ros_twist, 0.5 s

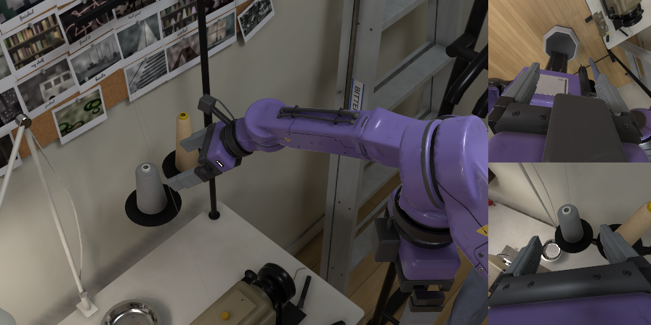R 644 -494 433, 78 -14 -61, -18 -98 0, 94. L 353 -66 671, 0 0 -100, 0 -100 0, 94. Camera 536 279 1248, -1 -69 -73, -100 2 0

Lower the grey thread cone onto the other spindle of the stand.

right_twist: {linear: {x: -0.030, y: 0.005, z: 0.026}, angular: {x: 0.00, y: 0.00, z: 0.00}}
right_gripper: {position: 0.093}
left_twist: {linear: {x: 0.000, y: 0.000, z: 0.000}, angular: {x: 0.00, y: 0.00, z: 0.00}}
left_gripper: {position: 0.094}
